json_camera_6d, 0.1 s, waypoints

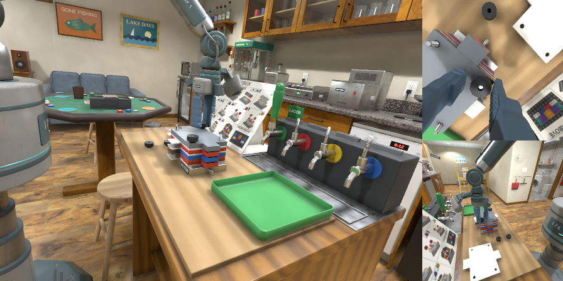R -19 -59 759, -10 95 31, 57 -20 80, 41. Camera 295, 10 -95 -30
{"arm": {"position": [-0.019, -0.059, 0.759], "rotation": [-0.818, -0.253, 0.517, 0.567, -0.198, 0.800], "gripper": 0.041}}

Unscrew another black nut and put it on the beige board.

{"arm": {"position": [-0.010, -0.054, 0.746], "rotation": [-0.040, -0.309, 0.950, 0.995, 0.078, 0.068], "gripper": 0.041}}
